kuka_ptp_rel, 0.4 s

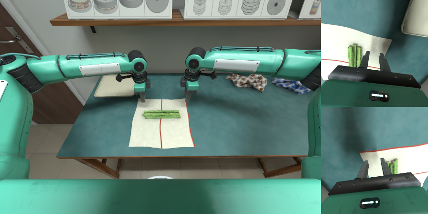R joints 100 36 -103 104 96 -82 -24, 567 -142 857, 0 0 -100, -100 -1 0, 37. L joints 94 31 -97 102 92 -84 -18, 570 93 845, 0 -1 -100, 100 1 0, 30. Torso joints 505. Base. Head 0 50. Camera 133 1 1291, 64 0 -77, 0 -100 0

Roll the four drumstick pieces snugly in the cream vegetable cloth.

R: PTP_REL {A1 -3.41, A2 -3.69, A3 -0.68, A4 -5.25, A5 -2.43, A6 2.03, A7 -1.17}
R: GRIP(28.1)
L: PTP_REL {A1 -2.14, A2 -0.10, A3 -0.63, A4 -4.17, A5 -1.53, A6 1.35, A7 -3.93}
L: GRIP(31.8)
